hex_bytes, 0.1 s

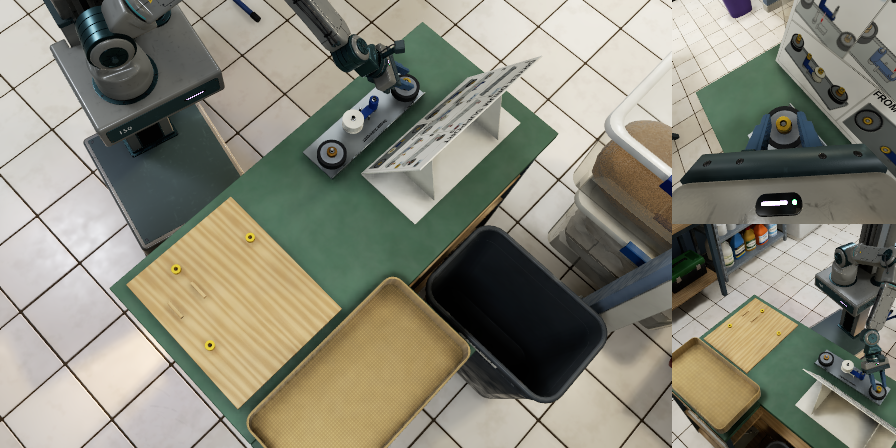R 236 1403 914, 69 70 16, 22 1 -98, 37. Base. Camera 1486, 4 94 34, 100 -4 0

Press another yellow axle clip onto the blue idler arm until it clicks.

79A88D7447BE802841A55800800800
